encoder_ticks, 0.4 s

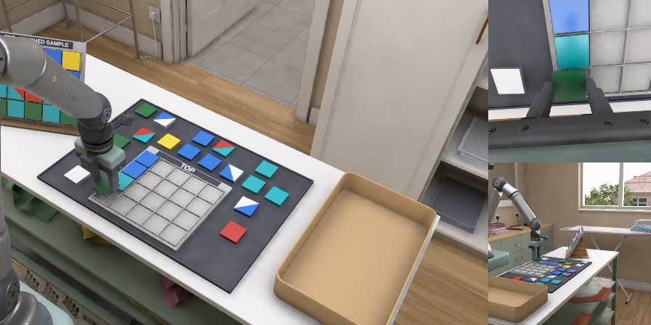R joints -27 20 -13 125 8 36 8, 426 111 912, 0 1 -100, 0 -100 -1, 45. Torso joints 509. Base. Camera -135 -557 1818, 63 33 -70, 53 -85 7
1740,2270,1902,3473,2141,2452,2143,45,509,0,0,2048

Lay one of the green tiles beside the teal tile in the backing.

1742,2266,1897,3490,2136,2443,2144,39,509,0,0,2048
